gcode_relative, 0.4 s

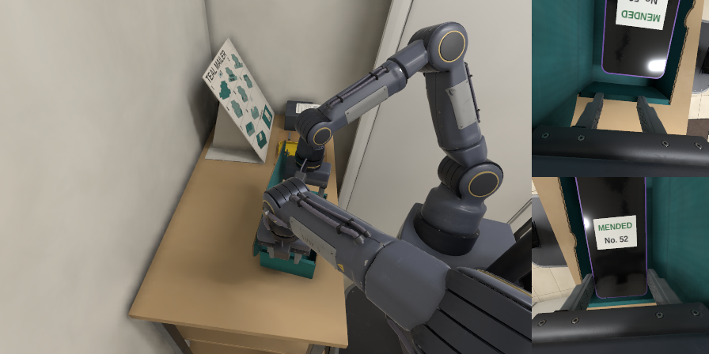R 457 -46 97, 0 6 -100, 100 5 0, 74. L 458 130 84, 1 -11 -99, -100 -7 0, 48. Base. Camera 387 474 680, 23 -68 -70, -95 -33 0

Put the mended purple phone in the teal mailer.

T1 G91 G1 X1.2 Y3.8 Z-47.7 A0.0 B0.0 C0.0 S64.5
T2 G91 G1 X0.0 Y0.0 Z0.0 A0.0 B0.0 C0.0 S48.5
